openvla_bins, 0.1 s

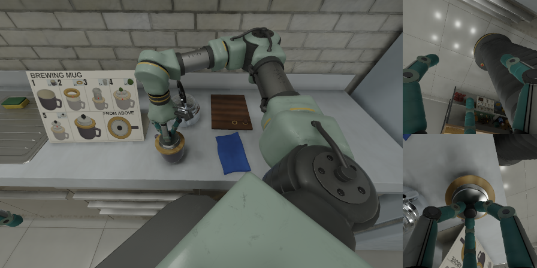R -119 -1 576, 0 66 75, -80 45 -40, 19, tips 0 -17 146, 16 9 146, -15 9 146. L -383 196 256, 0 66 75, 64 -58 51, 117, tips 0 67 147, 57 -33 147, -57 -33 147. Base. Head -44 48. Camera 575, 0 -66 -75

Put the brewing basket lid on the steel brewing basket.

128 128 128 128 128 128 41 128 127 128 129 129 128 127 129 128 128 128 128 128 128 128 210 128 128 128 128 128 128 128 128 128 128 128 128 128 128
